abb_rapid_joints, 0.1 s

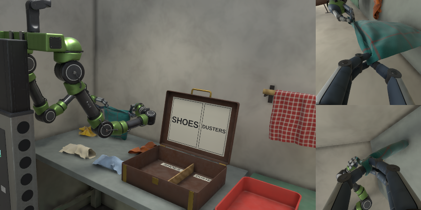R joints 16 24 75 108 -87 98, 658 -138 1026, 26 89 -37, -10 -35 -93, 0, tips 0 -2 145, 12 6 148, -12 5 147. L joints 5 17 105 23 -95 -64, 658 109 1025, 51 -80 -31, 8 40 -91, 0, tips 0 5 145, 12 -4 148, -12 -3 147. Torso joints 617. Base. Camera -783 -1378 1532, 80 56 -23, 58 -81 5
T_ROB_R: MoveAbsJ [15.5,23.6,74.9,108.3,-86.6,97.5], vmax, fine, tool0;
T_ROB_R: g_MoveTo 0.0;
T_ROB_R: Set_thumb [0.0,-2.0,145.4];
T_ROB_R: Set_index [11.5,6.4,148.1];
T_ROB_R: Set_middle [-11.5,5.1,146.7];
T_ROB_L: MoveAbsJ [4.9,17.0,104.8,23.2,-94.7,-64.2], vmax, fine, tool0;
T_ROB_L: g_MoveTo 0.0;
T_ROB_L: Set_thumb [0.0,5.3,145.2];
T_ROB_L: Set_index [11.5,-3.8,147.7];
T_ROB_L: Set_middle [-11.5,-3.3,146.9];
Set_torso [616.7];
Set_base [0.0,0.0,0.0];

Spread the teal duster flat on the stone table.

T_ROB_R: MoveAbsJ [16.0,21.1,76.9,106.8,-88.8,97.8], vmax, fine, tool0;
T_ROB_R: Set_thumb [0.0,12.0,138.1];
T_ROB_R: Set_index [11.5,-6.3,142.2];
T_ROB_R: Set_middle [-11.5,-5.4,142.1];
T_ROB_L: MoveAbsJ [4.9,13.7,107.5,21.9,-94.6,-66.4], vmax, fine, tool0;
T_ROB_L: g_MoveTo 0.2;
T_ROB_L: Set_thumb [0.0,-8.4,138.5];
T_ROB_L: Set_index [11.5,10.0,141.1];
T_ROB_L: Set_middle [-11.5,8.2,141.2];
Set_base [-0.1,0.0,0.0];
